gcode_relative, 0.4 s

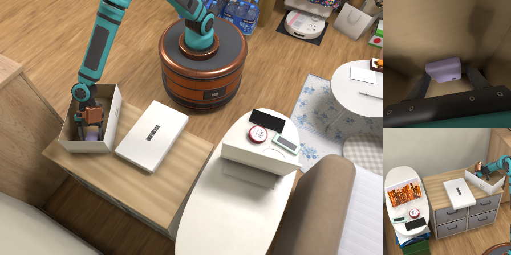R 955 -84 561, 53 28 -80, -47 89 0, 76. Camera 1209 577 1580, -45 -24 -86, -48 88 0

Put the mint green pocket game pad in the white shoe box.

G91 G1 X-6.5 Y13.1 Z77.2 A-0.6 B0.2 C0.9 S76.5
